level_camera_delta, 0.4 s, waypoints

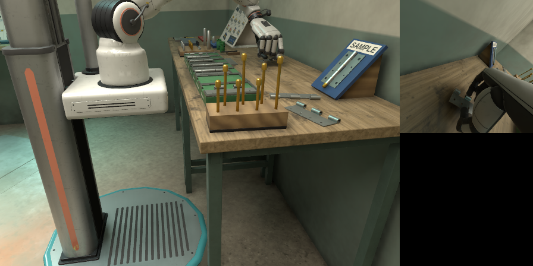R 318 279 1343, 3 100 -2, 49 -3 -87, 19, tips 23 37 156, 24 93 156, 9 62 92, -14 58 82, -31 59 74. Base. Camera 1118, -1 43 90, 100 2 0

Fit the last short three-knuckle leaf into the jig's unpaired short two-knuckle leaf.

R427469519503509501486t502517494i502488495m500502497r499502497l500500499 B500500500
